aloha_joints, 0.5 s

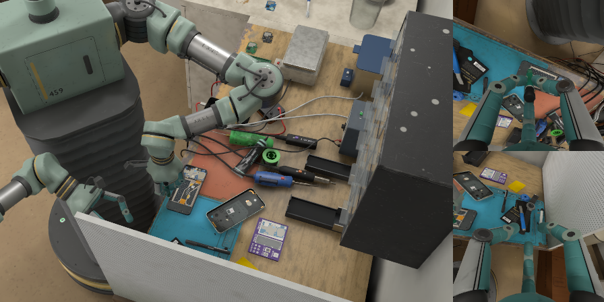R joints 78 31 -127 142 15 -94 -130, 411 -30 141, 71 50 -50, 49 -86 -15, 36, tips 0 -26 146, 23 13 147, -22 12 146. L joints 82 35 -105 133 101 -96 136, 335 131 98, 0 0 -100, -99 -11 0, 6, tips 0 14 146, 9 -5 147, -8 -3 146. Torso joints 377. Base. Camera 1015 -79 1259, -50 29 -82, 48 87 1
[1.438, 0.612, -1.836, 2.322, 1.763, -1.683, 2.371, 0.04, 0.000, 0.014, 0.146, 0.009, -0.005, 0.147, -0.008, -0.003, 0.146, 1.358, 0.541, -2.211, 2.481, 0.258, -1.643, -2.275, 0.25, 0.000, -0.026, 0.146, 0.023, 0.013, 0.147, -0.022, 0.012, 0.146, 0.377, 0.000, 0.000, 0.000]

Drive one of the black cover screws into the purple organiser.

[1.476, 0.616, -1.838, 2.334, 1.796, -1.675, 2.811, 0.20, 0.001, -0.016, 0.127, -0.014, 0.020, 0.124, 0.011, 0.014, 0.130, 1.360, 0.541, -2.210, 2.484, 0.262, -1.645, -2.276, 0.25, 0.000, -0.025, 0.146, 0.022, 0.013, 0.146, -0.022, 0.012, 0.146, 0.376, 0.000, 0.000, 0.000]
